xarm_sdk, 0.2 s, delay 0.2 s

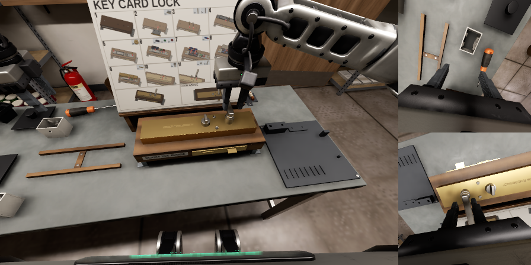R 428 -99 175, 1 0 -100, -10 99 0, 30. L 492 457 148, 0 0 -100, 98 20 0, 70. Base. Head -1 53. Camera 114 -1 465, 60 -1 -80, -2 -100 0
right.set_servo_cartesian([427.7, -99.4, 174.8, 179.9, 0.3, -174.0])
right.set_gripper_position(233)
left.set_servo_cartesian([492.1, 456.7, 148.3, -179.9, 0.1, 101.7])
left.set_gripper_position(542)
base.move(0.0, 0.0, 0.0)
head.move(-1.3, 52.8)

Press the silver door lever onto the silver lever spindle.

right.set_servo_cartesian([437.5, -191.7, 191.3, 179.8, -0.1, -174.2])
right.set_gripper_position(542)
left.set_servo_cartesian([492.2, 456.6, 148.7, -179.9, 0.1, 101.7])
base.move(-0.2, 0.0, 0.0)
